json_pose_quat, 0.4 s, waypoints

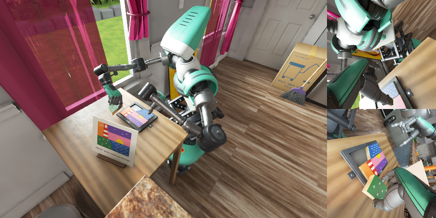R 571 86 877, 24 24 -94, -74 67 -2, 32, tips 15 13 124, 15 77 125, 7 45 63, -10 42 56, -22 42 51. L 338 208 933, 18 -22 -96, 81 58 2, 62, tips 15 6 125, 15 -99 126, 6 -43 74, -10 -40 66, -21 -39 60. Base. Camera 463 811 1532, -19 -69 -70, -97 24 3
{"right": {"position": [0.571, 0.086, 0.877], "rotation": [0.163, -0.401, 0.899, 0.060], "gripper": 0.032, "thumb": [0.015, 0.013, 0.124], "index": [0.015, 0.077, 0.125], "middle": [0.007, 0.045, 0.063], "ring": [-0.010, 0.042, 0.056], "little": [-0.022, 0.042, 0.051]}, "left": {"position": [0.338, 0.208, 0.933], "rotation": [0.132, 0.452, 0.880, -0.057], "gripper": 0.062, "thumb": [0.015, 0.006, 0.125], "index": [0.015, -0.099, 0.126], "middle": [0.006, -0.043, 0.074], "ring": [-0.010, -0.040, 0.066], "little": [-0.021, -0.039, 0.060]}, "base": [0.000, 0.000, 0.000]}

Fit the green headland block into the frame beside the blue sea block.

{"right": {"position": [0.525, 0.078, 0.878], "rotation": [0.144, -0.591, 0.788, 0.094], "gripper": 0.017, "thumb": [0.016, 0.031, 0.121], "index": [0.016, 0.060, 0.122], "middle": [0.007, 0.045, 0.062], "ring": [-0.011, 0.042, 0.057]}, "left": {"thumb": [0.015, 0.005, 0.125], "ring": [-0.010, -0.040, 0.065], "little": [-0.022, -0.039, 0.059]}}
